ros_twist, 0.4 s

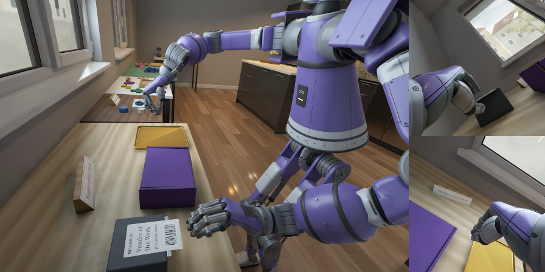R 535 -152 202, -14 9 -99, 99 -3 -14, 0, tips 14 40 124, 21 49 125, 4 49 124, -12 51 122. L 447 287 81, 87 1 -50, -50 -1 -87, 31, tips 15 -24 125, 21 -69 126, 4 -70 126, -13 -70 122. Camera 535 592 461, -23 -87 -43, -97 21 10

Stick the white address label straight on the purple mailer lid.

right_twist: {linear: {x: 0.000, y: 0.000, z: 0.000}, angular: {x: 0.00, y: 0.00, z: 0.00}}
right_gripper: {position: 0.000}
right_thumb: {thumb_x: 0.000, thumb_y: 0.000, thumb_z: 0.000}
right_index: {index_x: 0.000, index_y: 0.003, index_z: -0.001}
right_middle: {middle_x: 0.000, middle_y: -0.002, middle_z: 0.000}
right_ring: {ring_x: 0.000, ring_y: 0.000, ring_z: 0.000}
left_twist: {linear: {x: 0.027, y: 0.002, z: 0.000}, angular: {x: 0.00, y: 0.00, z: 0.00}}
left_gripper: {position: 0.017}
left_thumb: {thumb_x: 0.000, thumb_y: -0.016, thumb_z: -0.001}
left_index: {index_x: 0.000, index_y: 0.018, index_z: 0.001}
left_middle: {middle_x: 0.000, middle_y: 0.015, middle_z: -0.001}
left_ring: {ring_x: 0.000, ring_y: 0.015, ring_z: 0.000}
